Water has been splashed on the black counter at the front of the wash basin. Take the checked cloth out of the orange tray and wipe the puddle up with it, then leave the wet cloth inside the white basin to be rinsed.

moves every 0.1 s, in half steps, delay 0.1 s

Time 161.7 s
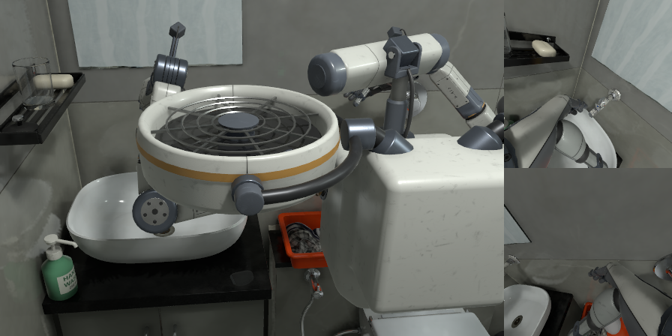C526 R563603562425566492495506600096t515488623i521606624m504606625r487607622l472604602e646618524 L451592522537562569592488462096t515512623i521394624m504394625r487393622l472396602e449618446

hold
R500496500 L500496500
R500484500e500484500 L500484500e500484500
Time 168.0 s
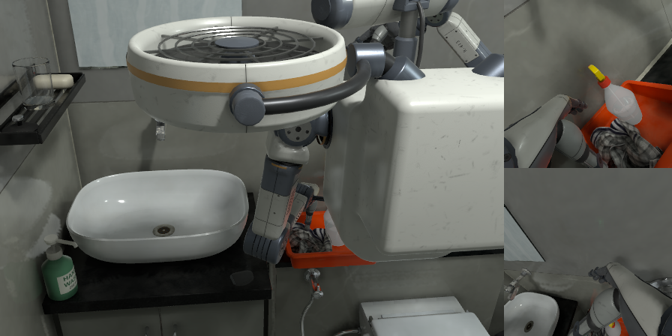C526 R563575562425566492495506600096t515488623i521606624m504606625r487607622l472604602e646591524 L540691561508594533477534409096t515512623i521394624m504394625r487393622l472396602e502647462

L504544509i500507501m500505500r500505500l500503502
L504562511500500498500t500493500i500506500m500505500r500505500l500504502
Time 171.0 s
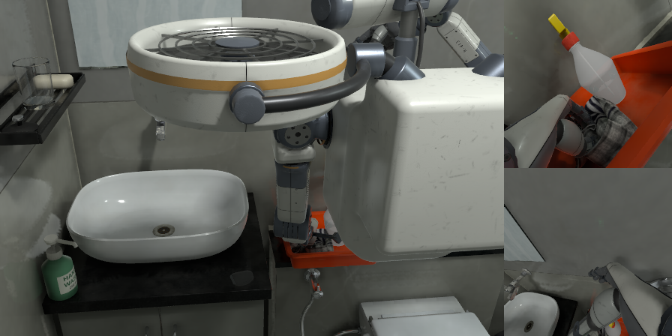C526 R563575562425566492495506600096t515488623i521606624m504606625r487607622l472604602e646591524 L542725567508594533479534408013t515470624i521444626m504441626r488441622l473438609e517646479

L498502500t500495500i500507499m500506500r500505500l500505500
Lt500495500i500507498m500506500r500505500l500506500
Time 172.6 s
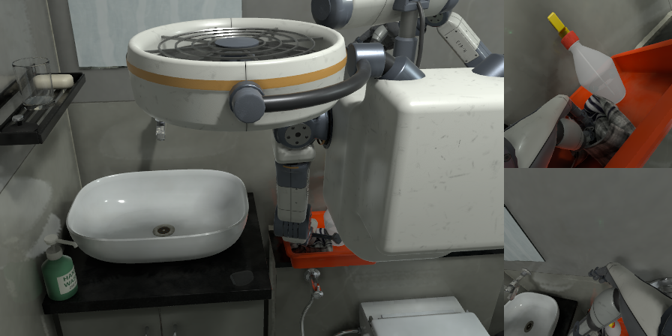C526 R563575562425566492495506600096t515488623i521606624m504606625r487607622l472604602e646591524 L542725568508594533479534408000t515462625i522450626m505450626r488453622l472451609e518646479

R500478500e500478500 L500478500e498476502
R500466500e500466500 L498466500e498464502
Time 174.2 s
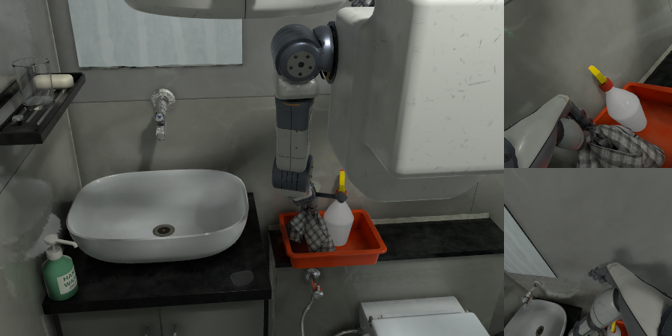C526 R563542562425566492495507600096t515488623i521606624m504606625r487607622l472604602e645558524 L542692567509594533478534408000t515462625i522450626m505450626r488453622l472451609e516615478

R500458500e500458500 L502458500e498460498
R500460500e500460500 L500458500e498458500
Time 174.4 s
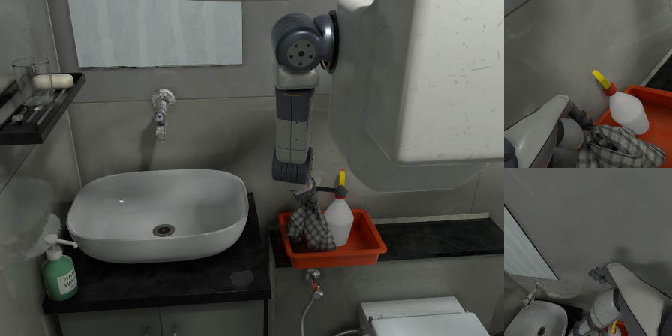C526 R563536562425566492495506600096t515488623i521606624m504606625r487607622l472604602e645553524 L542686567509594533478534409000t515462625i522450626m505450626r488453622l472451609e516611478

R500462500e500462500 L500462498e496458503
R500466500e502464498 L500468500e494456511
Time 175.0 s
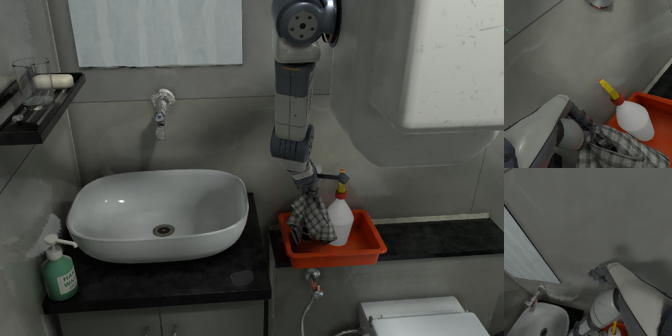C526 R563528562425566492495506600096t515488623i521606624m504606625r487607622l472604602e646543524 L543677568509594533478534409000t515462625i522450626m505450626r488453622l472451609e516599480

R500498500
hold
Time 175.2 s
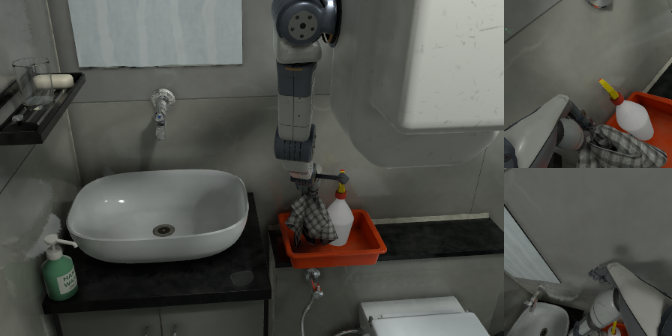C526 R563528562425566492495506600096t515488623i521606624m504606625r487607622l472604602e646543524 L542678567508594533478534408000t515462625i522450626m505450626r488453622l472451609e517599480

hold
hold
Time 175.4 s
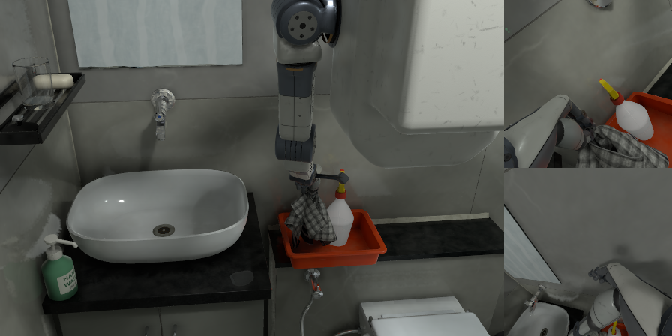C526 R563528562425566492495506600096t515488623i521606624m504606625r487607622l472604602e646543524 L542678567508594533479534408000t515462625i522450626m505450626r488453622l472451609e517599479

hold
hold
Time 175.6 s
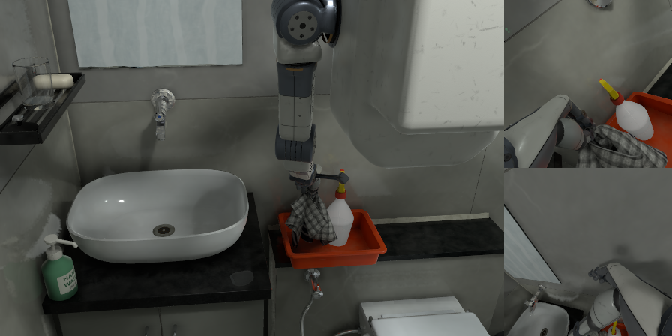C526 R563528562425566492495506600096t515488623i521606624m504606625r487607622l472604602e646543524 L542678567508594533479534408000t515462625i522450626m505450626r488453622l472451609e517599479

hold
hold
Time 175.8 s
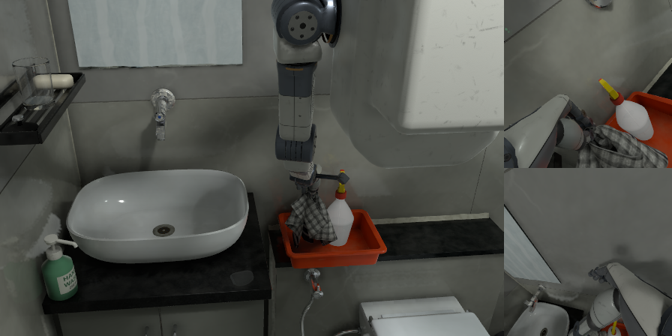C526 R563528562425566492495506600096t515488623i521606624m504606625r487607622l472604602e646543524 L542678567508594533479534408000t515462625i522450626m505450626r488453622l472451609e517599479

hold
hold
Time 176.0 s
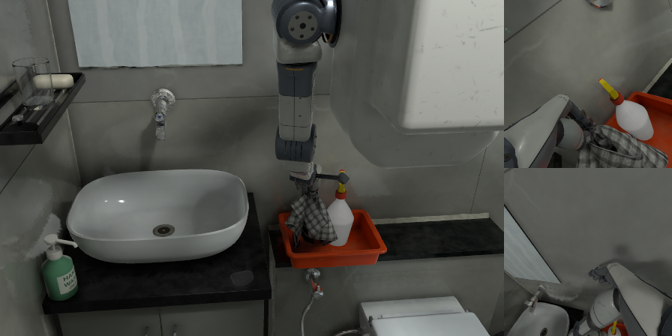C526 R563528562425566492495506600096t515488623i521606624m504606625r487607622l472604602e646543524 L542678567508594533479534408000t515462625i522450626m505450626r488453622l472451609e517599479

hold
hold
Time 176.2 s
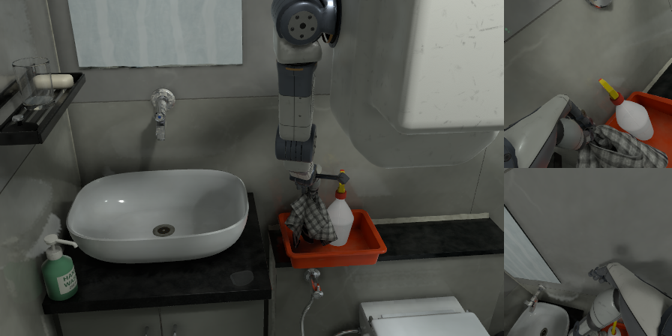C526 R563528562425566492495506600096t515488623i521606624m504606625r487607622l472604602e646543524 L542678567508594533479534408000t515462625i522450626m505450626r488453622l472451609e517599479

hold
hold
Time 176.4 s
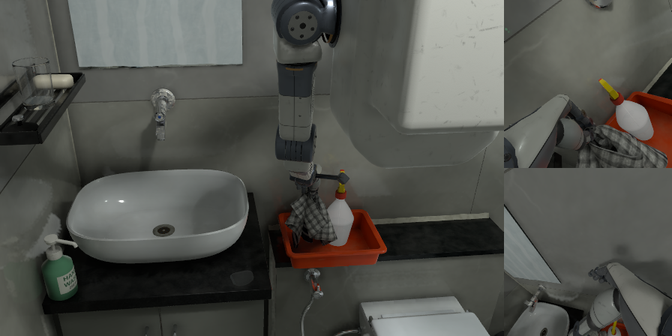C526 R563528562425566492495506600096t515488623i521606624m504606625r487607622l472604602e646543524 L542678567508594533479534408000t515462625i522450626m505450626r488453622l472451609e517599479

hold
hold
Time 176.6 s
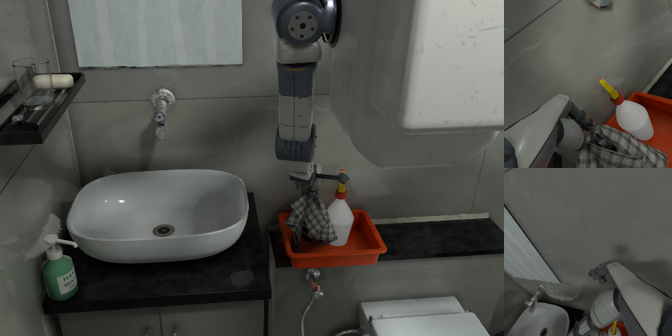C526 R563528562425566492495506600096t515488623i521606624m504606625r487607622l472604602e646543524 L542678567508594533479534408000t515462625i522450626m505450626r488453622l472451609e517599479

hold
hold
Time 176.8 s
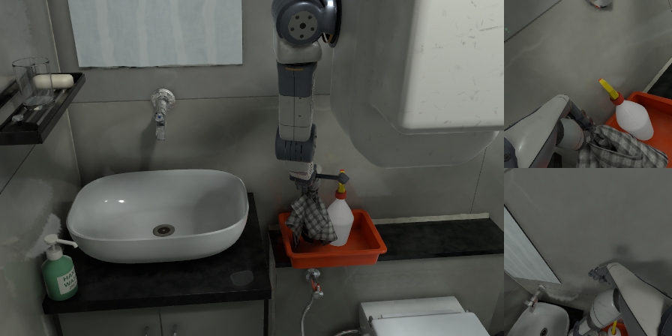C526 R563528562425566492495506600096t515488623i521606624m504606625r487607622l472604602e646543524 L542678567508594533479534408000t515462625i522450626m505450626r488453622l472451609e517599479

L498500502
hold
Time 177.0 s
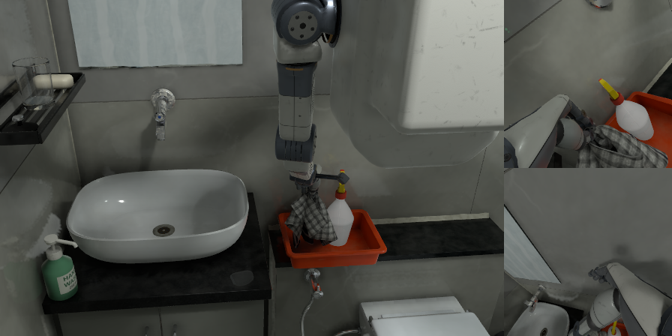C526 R563528562425566492495506600096t515488623i521606624m504606625r487607622l472604602e646543524 L542678567508594533479534408000t515462625i522450626m505450626r488453622l472451609e517599479

Le492500500
hold
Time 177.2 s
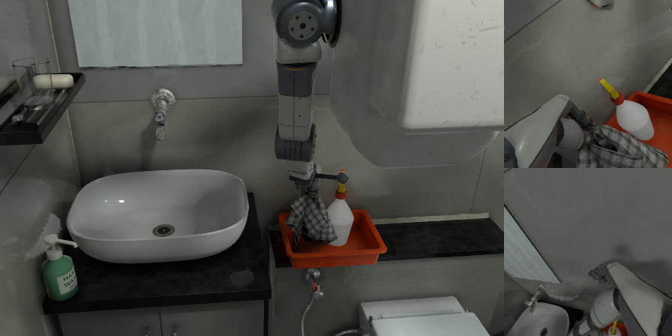C526 R563528562425566492495506600096t515488623i521606624m504606625r487607622l472604602e646543524 L542678568508594533479534408000t515462625i522450626m505450626r488453622l472451609e517599480

L498500500
Le496500501
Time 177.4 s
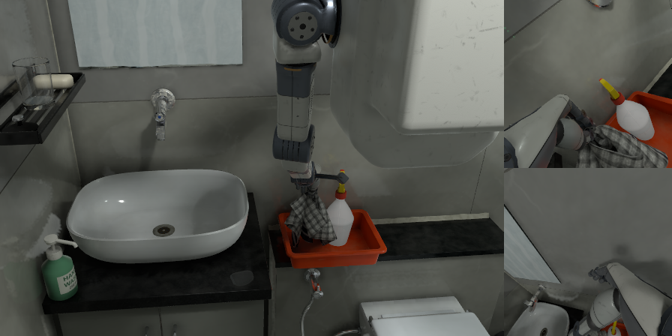C526 R563528562425566492495506600096t515488623i521606624m504606625r487607622l472604602e646543524 L542678568508594533478534408000t515462625i522450626m505450626r488453622l472451609e516599480

L498500498500498500500e494500501
Le494500501
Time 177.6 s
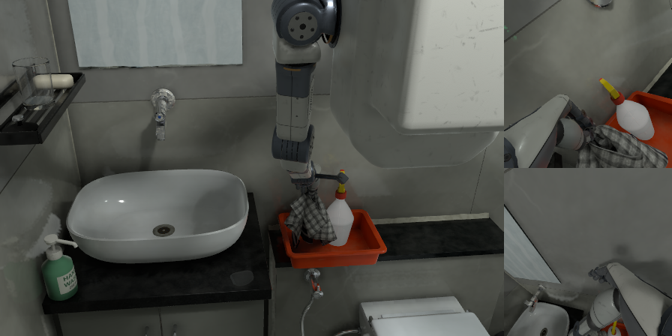C526 R563528562425566492495506600096t515488623i521606624m504606625r487607622l472604602e646543524 L542678568508594532478534408000t515462625i522450626m505450626r488453622l472451609e516599480

hold
hold
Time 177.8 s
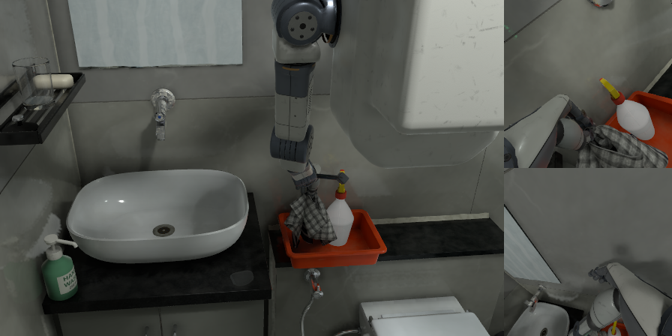C526 R563527562425566492495506600096t515488623i521606624m504606625r487607622l472604602e646543524 L542678567508594533479534408000t515462625i522450626m505450626r488453622l472451609e515599480

Le493500504
L498500500
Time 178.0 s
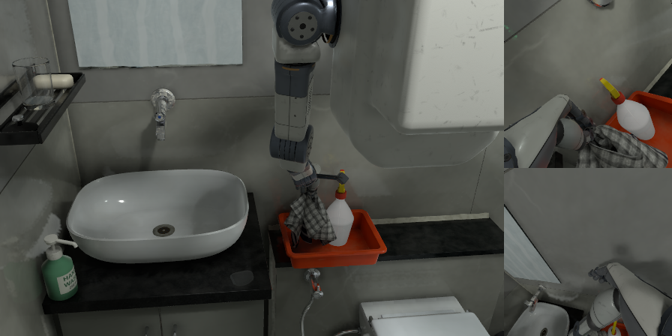C526 R563528562425566492495506600096t515488623i521606624m504606625r487607622l472604602e646543524 L542678567509594533479534408000t515462625i522450626m505450626r488453622l472451609e515599480

Le491500504
Le489500504
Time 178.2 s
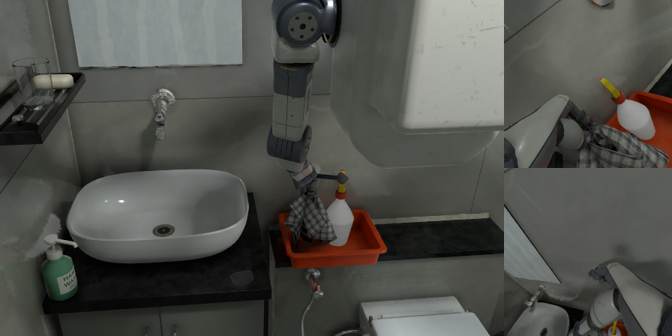C526 R563528562425566492495506600096t515488623i521606624m504606625r487607622l472604602e646543524 L542678567509594533478534408000t515462625i522450626m505450626r488453622l472451609e514599480

L498500500500500502500e485498507
Le484496510
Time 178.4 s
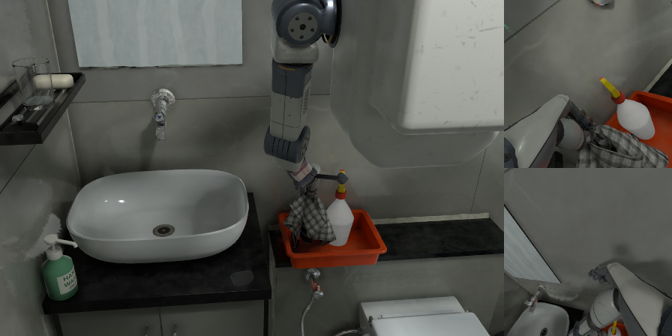C526 R563528562425566492495506600096t515488623i521606624m504606625r487607622l472604602e646543524 L542677567509594533478534409000t515462625i522450626m505450626r488453622l472451609e513599481

L498502500e482496512
L498502500e479494515
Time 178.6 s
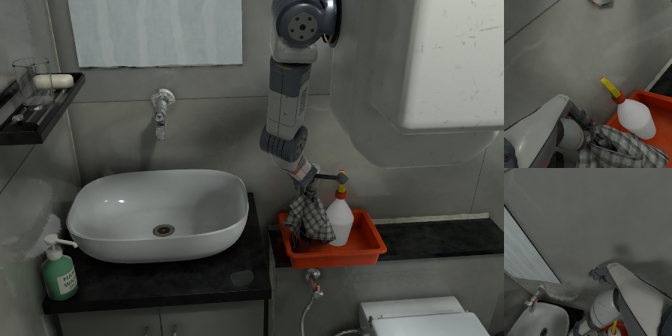C526 R563527562425566492495506600096t515488623i521606624m504606625r487607622l472604602e646543524 L542677568508594533478534409000t515462625i522450626m505450626r488453622l472451609e511598482

L494498493500498500500e476498503
L492496479498496500500e477504478
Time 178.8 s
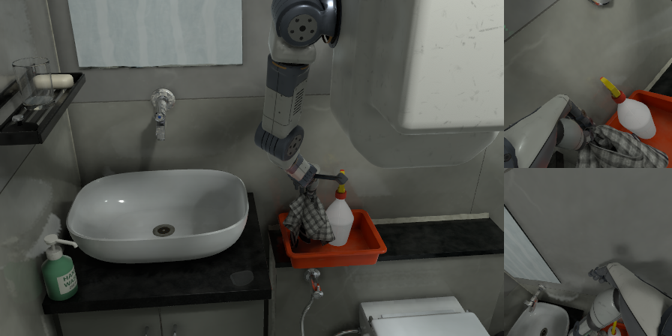C526 R563528562425566492495506600096t515488623i521606624m504606625r487607622l472604602e646543524 L542678568508594533478534409000t515462625i522450626m505450626r488453622l472451609e509598483

L487492456498492500500e470510447
L479484429498490500500e460512418
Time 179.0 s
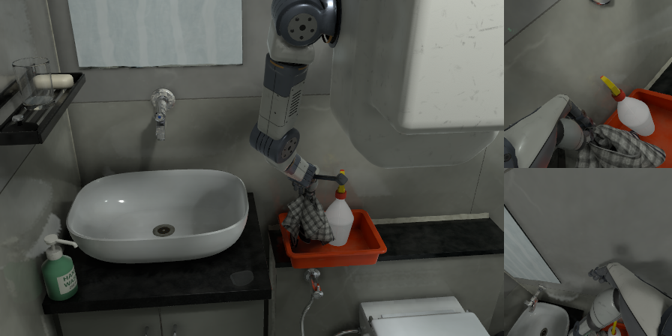C526 R563528562425566492495506600096t515488623i521606624m504606625r487607622l472604602e646543524 L541677566508594533479534408000t515462625i522450626m505450626r488453622l472451609e507598481

L475480409500488500500e453506404
L472476404500486500500e453496404
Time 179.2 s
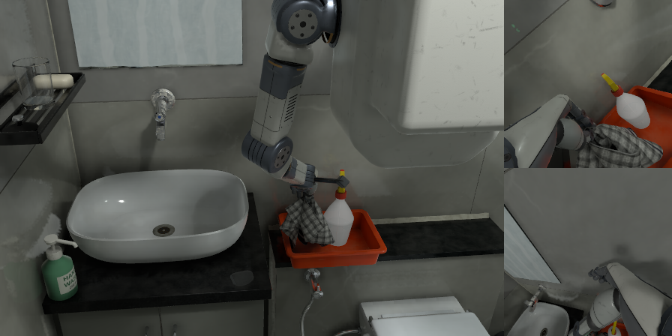C526 R563528562425566492495506600096t515488623i521606624m504606625r487607622l472604602e646543524 L538675556506594533483533407000t515462625i522450626m505450626r488453622l472451609e502599473

L469476402500486500500
L469476402500486500500
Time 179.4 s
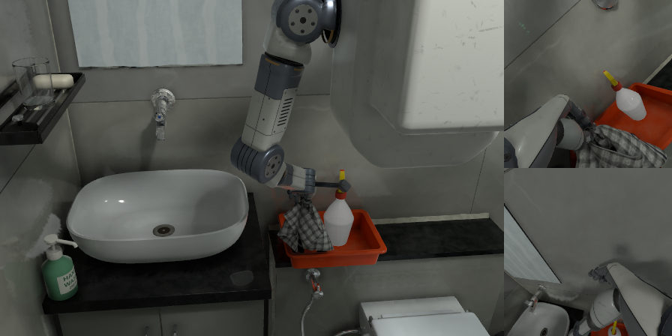C526 R563527562425566492495506600096t515488623i521606624m504606625r487607622l472604602e646543524 L535672546504594533488533406000t515462625i522450626m505450626r488453622l472451609e497599463

L469476402500486500500
L468476405500484500500
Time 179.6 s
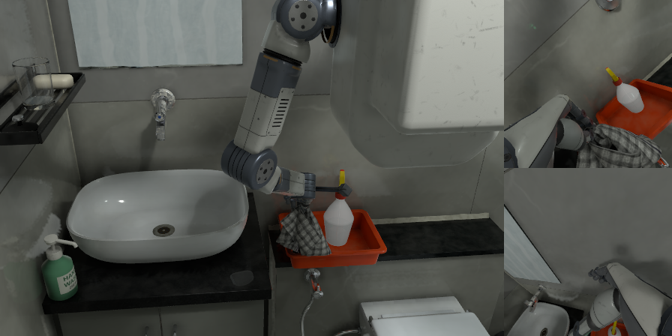C526 R563528562425566492495506600096t515488623i521606624m504606625r487607622l472604602e646543524 L531670535503594533493533406000t515462625i522450626m505450626r488453622l472451609e493597453

L466476405500484500500
L463478403502484500500
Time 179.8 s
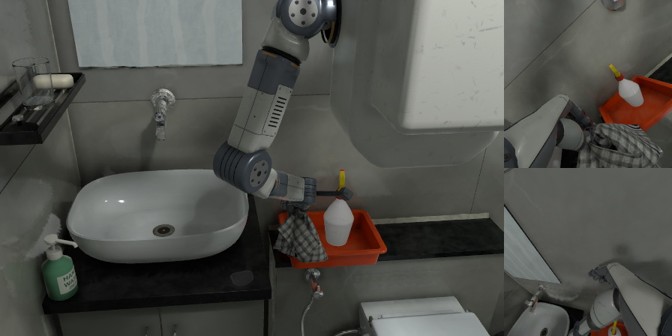C526 R563528562425566492495506600096t515488623i521606624m504606625r487607622l472604602e646543524 L528667524501595533499533405000t515462625i522450626m505450626r488453622l472451609e490594444

L456480409502482500500
L450482410502478500500
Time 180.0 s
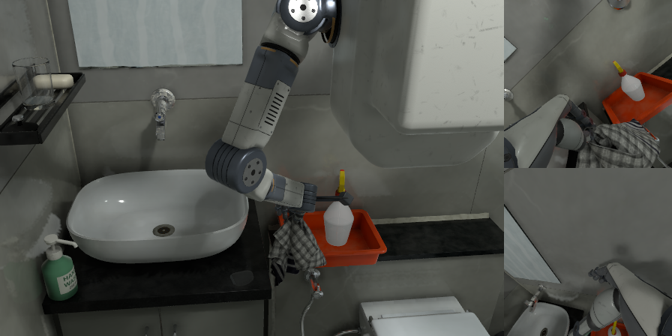C526 R563528562425566492495506600096t515488623i521606624m504606625r487607622l472604602e646543524 L525666517499594533503533406000t515462625i522450626m505450626r488453622l472451609e487590436

L440486417502474500500
L431490427500472500500
